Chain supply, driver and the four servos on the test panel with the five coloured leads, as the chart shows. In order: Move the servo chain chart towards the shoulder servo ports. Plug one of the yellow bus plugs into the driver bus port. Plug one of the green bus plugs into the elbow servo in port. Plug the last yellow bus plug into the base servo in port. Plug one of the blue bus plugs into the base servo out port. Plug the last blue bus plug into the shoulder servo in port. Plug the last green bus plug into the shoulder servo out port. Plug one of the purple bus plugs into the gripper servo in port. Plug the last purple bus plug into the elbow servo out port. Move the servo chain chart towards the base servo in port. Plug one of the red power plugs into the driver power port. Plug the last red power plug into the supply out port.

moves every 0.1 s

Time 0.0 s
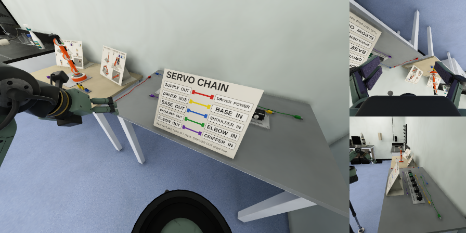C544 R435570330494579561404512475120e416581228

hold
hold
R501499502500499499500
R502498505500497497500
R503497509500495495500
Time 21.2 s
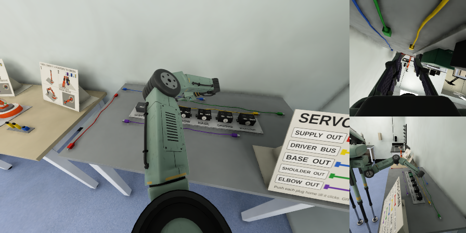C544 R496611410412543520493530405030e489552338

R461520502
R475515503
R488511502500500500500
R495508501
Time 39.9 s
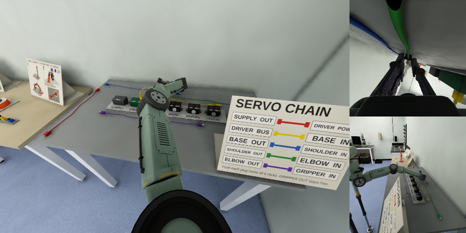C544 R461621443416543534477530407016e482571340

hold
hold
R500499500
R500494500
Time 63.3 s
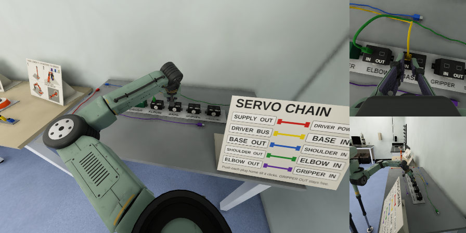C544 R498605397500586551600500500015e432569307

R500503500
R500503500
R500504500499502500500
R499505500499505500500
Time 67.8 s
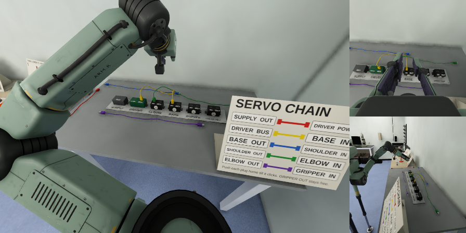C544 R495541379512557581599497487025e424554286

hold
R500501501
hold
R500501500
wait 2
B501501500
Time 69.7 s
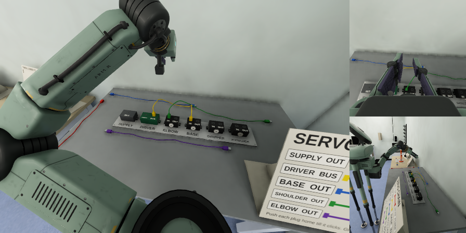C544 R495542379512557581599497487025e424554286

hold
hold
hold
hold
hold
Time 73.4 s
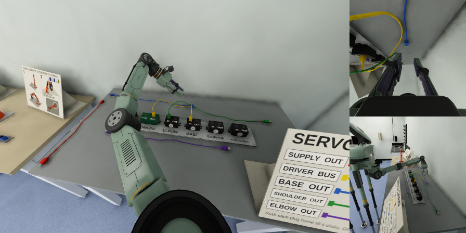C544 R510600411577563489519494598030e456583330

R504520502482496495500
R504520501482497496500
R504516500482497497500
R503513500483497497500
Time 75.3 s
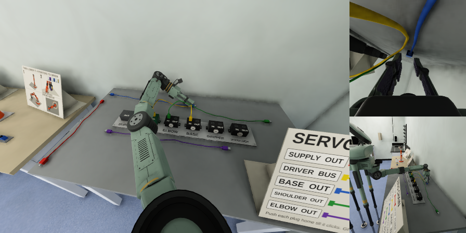C544 R527619409583549473514529595030e470593336

R502507500
R501504500
hold
R500500500
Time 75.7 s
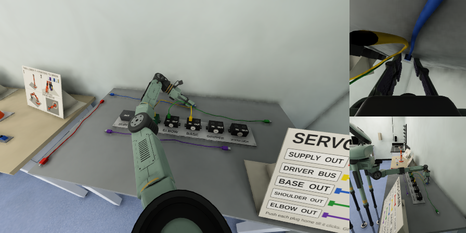C544 R527621409583549473514529595030e470594336

R500500500500500500476
hold
R500500500
hold
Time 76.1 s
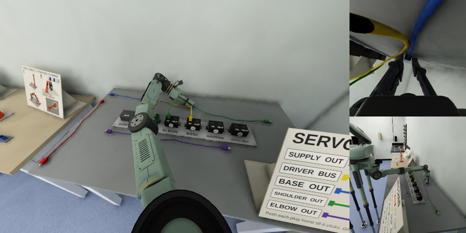C544 R527621409583549473514529595017e470594335

hold
hold
hold
hold
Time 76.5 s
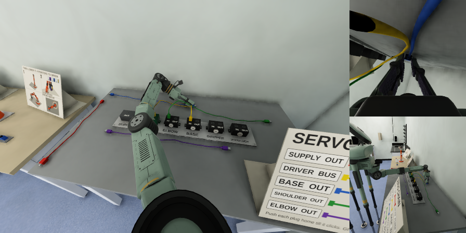C544 R527621409583549473514529595016e470594335

hold
hold
R500494500
R500487500
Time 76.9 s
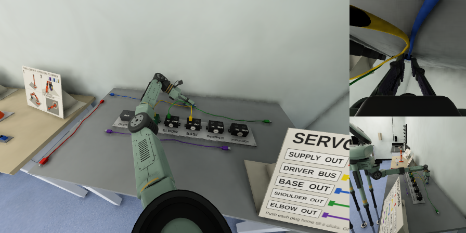C544 R527620409583549473514529595015e470594335

R500476500
R500469500
R500478500
hold
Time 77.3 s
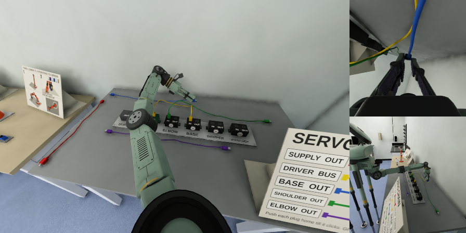C544 R527609409582550473514529595015e469589336

R500500500
hold
hold
R500495499506503501500
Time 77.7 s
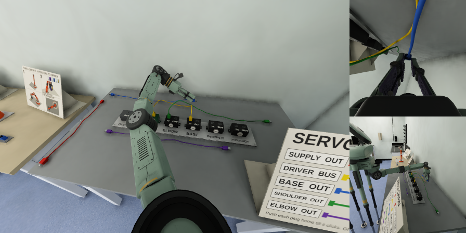C544 R527609409583549473514529595015e469589336

R500489499513506503500
R500483497516507505500
R500482496516507505500e487485495
R499480495517507504500
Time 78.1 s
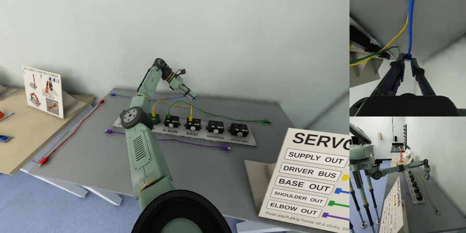C544 R527603408577560477522509597015e465585335

R499480494516507504500
R500480493516507505500
R500481492516506505500
R500481490516506506500
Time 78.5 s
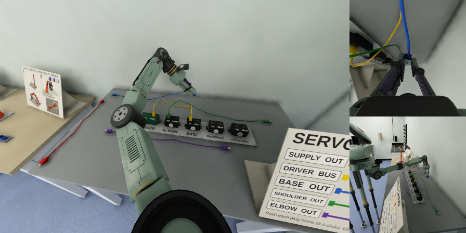C544 R527595405570570486532487594015e459580331

R500482489515506506500
R501483489515506506500
R500483488514506506500e486487490
R500483487514506506500e485487488
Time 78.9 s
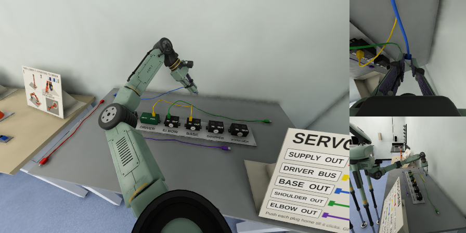C544 R527587400562578497542470586015e452575327

R500485485514505506500
R500486485513505506500
R500486484513505506500
R501488483512505507500
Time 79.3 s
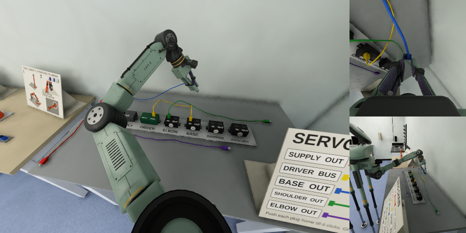C544 R527581393555583509551458575015e446571322

R501489482512505507500
R500490483511505507500
R500491482511505507500e489486487
R501492481510504508500e490485487
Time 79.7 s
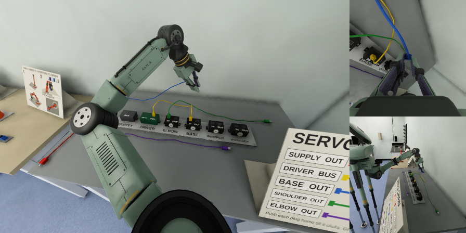C544 R528576385547586521561451562015e442566317

R501493479510504508500
R501495480509505507500
R501496480509505508500
R501497479508504508500
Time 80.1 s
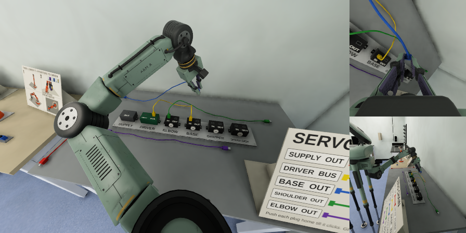C544 R528574376538587531571451550015e438562312

R501499479507504508500
R501501479507505508500
R501502479506505508500
R501504480506505508500e497490492
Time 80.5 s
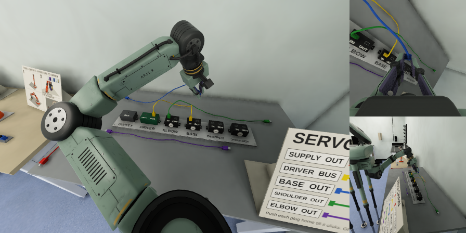C544 R528574367530587539580455540015e436559309

R501507481506505508500e498489492
R501509482505505508500
R502511483504505508500
R502514484504505508500
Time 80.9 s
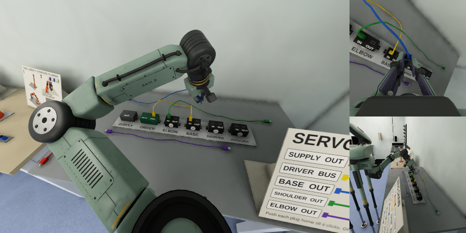C544 R529578359522587544587462530015e434556306

R501516487503505508500
R501518490503505508500
R502520493503505508500
R502520497503506508500
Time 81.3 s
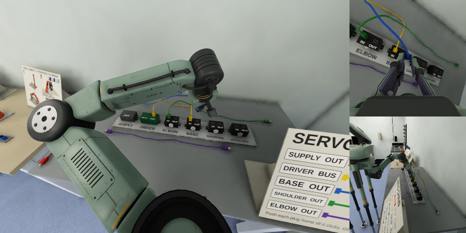C544 R530586354515587547593472522015e435555306

R502521499502506508500
R502521501502507508500e504498504
R501521504502507508500e504498504
R501520505502507508500e503500505
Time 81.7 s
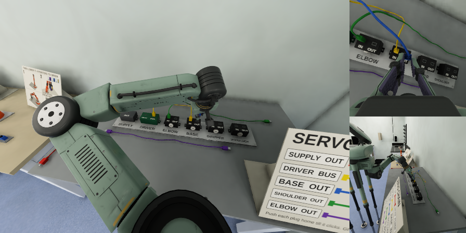C544 R530595355509587549598483511015e437555308

R501519506502507507500e506501506
R501516507501507507500
R501512506501507506500
R500507503501504504500
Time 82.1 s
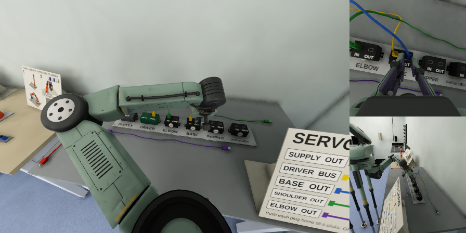C544 R531602358506586550600493500015e439555311

hold
R500500500
R500500500500500500500
hold
R500503500
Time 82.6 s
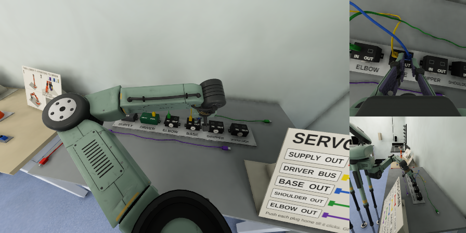C544 R531603358505586551600495499015e439555311

R500507500500498501500
R500507501
R501505503
R501503503
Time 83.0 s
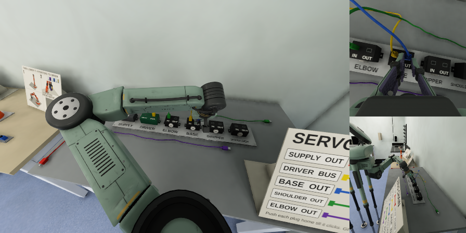C544 R531605359503586551600496501015e440556312

R500503501
R500503500
R500504500499500500500
R500504500499502500500
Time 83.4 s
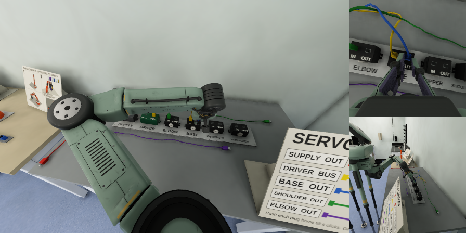C544 R531606359503586551600496501015e440556313

R500505500499504500500
R500506500499505500500
R500505500498505500500
R500504501499504500500
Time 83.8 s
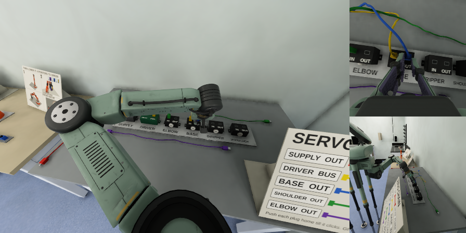C544 R531607359506586550600496495015e438558311

hold
hold
R500503501499503500500
R500505501499506500500e494503495
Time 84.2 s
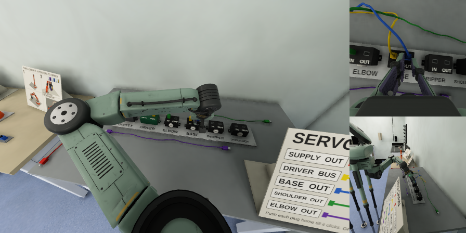C544 R530607359508586550600496492015e437559311

R500507501
R500510501499502500500
R500512502
R500513502
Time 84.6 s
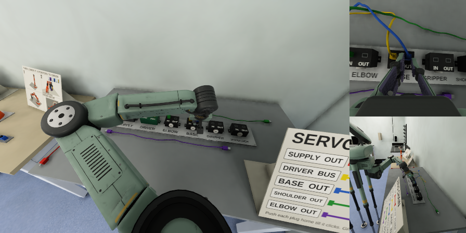C544 R530609359510586549599496488015e436560310

R501511502
hold
R500506501
R500501500500500499500
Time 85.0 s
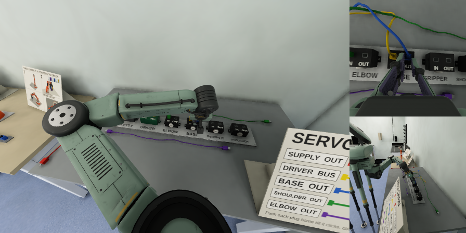C544 R530609359510587549599496487015e436560310

R500500499
hold
hold
R500500500500502500500
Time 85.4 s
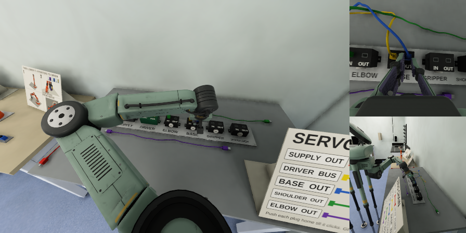C544 R530608359510586549599496487015e436560309

R500500501499504500500
R500503501
R500506501
R500509501
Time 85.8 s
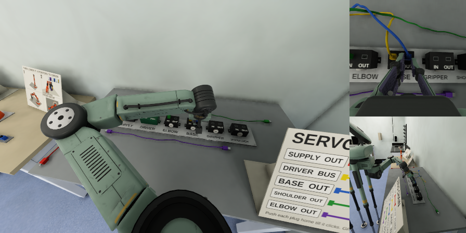C544 R530609359512586549599496484015e435561309

R501512502
R501513502498500500500
R500512502
R500506501499500499500
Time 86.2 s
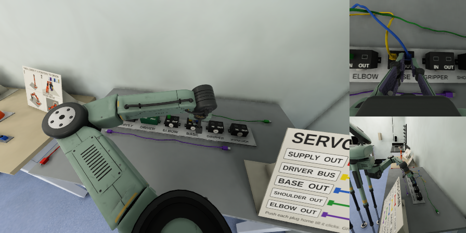C544 R530609360511587549599496484015e435561310

R500501500500500499500
R500500499
hold
hold
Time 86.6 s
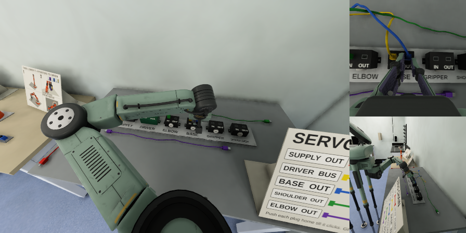C544 R530608359512587549599496484015e435561309

R500500500501500500510
hold
R500500500
Re499496498
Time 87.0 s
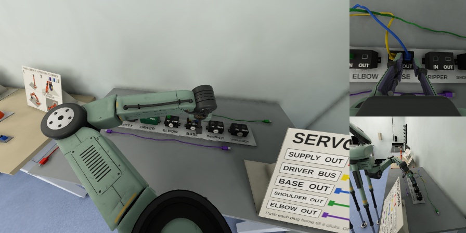C544 R530608359512586549599496484025e435561309

R498490495
R496471486
R494462486499503503505
R491467496499506509500
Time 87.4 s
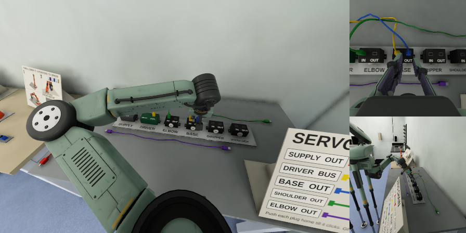C544 R528597355510587549598499481027e434556306

R488472507498509513500e507477498
R483471512498510514500e506478496
R478472514498510514500e504483495
R475474517498510514500e504485495
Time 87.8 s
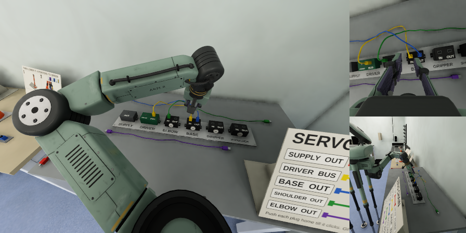C544 R520584360499589545592518466030e436548304

R472478520498509515500e503487495
R471481521499509515500e502489495
R470485521499509515500e502490495
R468488522498509515500e501491496
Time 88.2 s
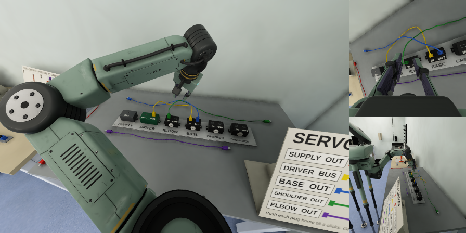C544 R507576369485589544581537453030e437543302

R467490523498509515500e501493496
R468492522498509515500e501494497
R466495523498509515500e501495497
R466497523498509515500e501495498
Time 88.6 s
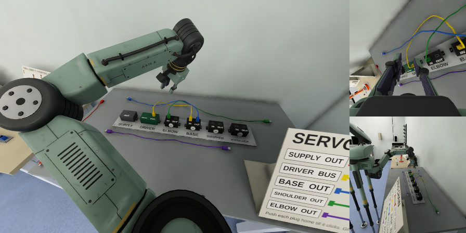C544 R492574379472586543564550441030e438540301

R467499522498508515500e502496499
R467501523497508516500e502496499
R468503523497509516500e500504503
R468505523497509515500e497513507
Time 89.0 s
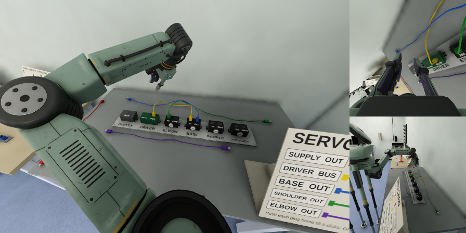C544 R478574389459580544542559432030e438540301

R468508522496509515500
R467510522496509516500
R469512522496509516500
R469514522496509516500e497512505
